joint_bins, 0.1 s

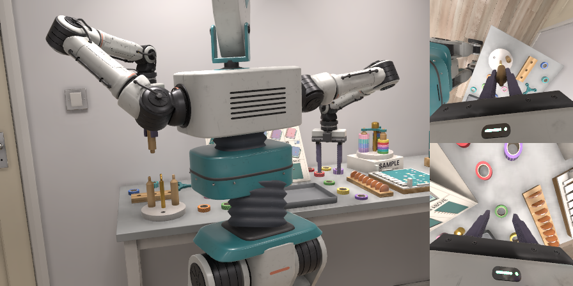R joints 39 101 -62 101 -86 66 -125, 306 -561 60, 0 0 -100, -80 -60 0, 66. L joints 142 36 -123 116 -53 77 -8, 368 156 290, 1 0 -100, 94 33 1, 26. Torso joints 380. Base. Camera -980 578 509, 88 -43 -19, -45 -89 -5

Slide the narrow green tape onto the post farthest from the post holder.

128 128 128 128 128 128 128 132 129 129 124 139 125 119 148 27 128 128 128 128
